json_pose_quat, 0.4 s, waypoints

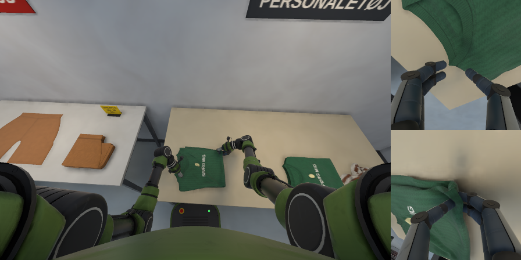R 517 -193 831, 2 33 -94, -4 -94 -33, 0, tips 0 -8 142, 12 9 145, -12 9 145. L 359 130 868, 0 0 -100, -65 -76 0, 36, tips 0 27 146, 12 -26 147, -12 -26 147. Base. Head 0 57. Camera 103 0 1809, 54 0 -84, 0 -100 0
{"right": {"position": [0.517, -0.193, 0.831], "rotation": [0.169, -0.985, 0.020, -0.006], "gripper": 0.000, "thumb": [0.000, -0.008, 0.142], "index": [0.012, 0.009, 0.145], "middle": [-0.012, 0.009, 0.145]}, "left": {"position": [0.359, 0.130, 0.868], "rotation": [0.002, -0.939, 0.345, 0.000], "gripper": 0.036, "thumb": [0.000, 0.027, 0.146], "index": [0.012, -0.026, 0.147], "middle": [-0.012, -0.026, 0.147]}, "base": [0.000, 0.000, 0.000], "head": [0.001, 1.002]}

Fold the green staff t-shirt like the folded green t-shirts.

{"right": {"thumb": [0.000, 0.014, 0.129], "index": [0.012, -0.009, 0.136], "middle": [-0.012, -0.009, 0.136]}, "left": {"position": [0.344, 0.126, 0.859], "rotation": [0.000, -0.869, 0.494, 0.003], "index": [0.012, -0.026, 0.146]}, "head": [-0.001, 1.003]}
